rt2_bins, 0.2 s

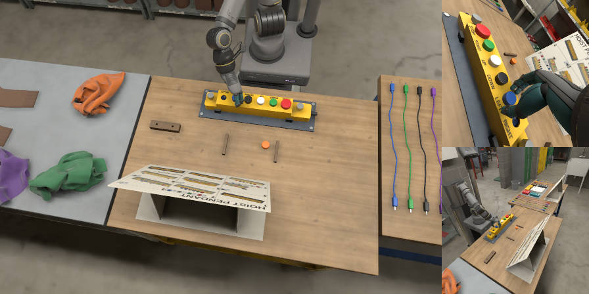R 381 -83 76, 0 -1 -100, 87 48 -1, 37, tips 13 14 105, 20 63 105, 6 63 105. Base. Camera 956 25 1035, -37 -12 -92, -16 98 -7

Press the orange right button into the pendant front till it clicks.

0 128 128 128 128 128 128 111 128 128 128 128 128 128 128 128 128 128 128 128
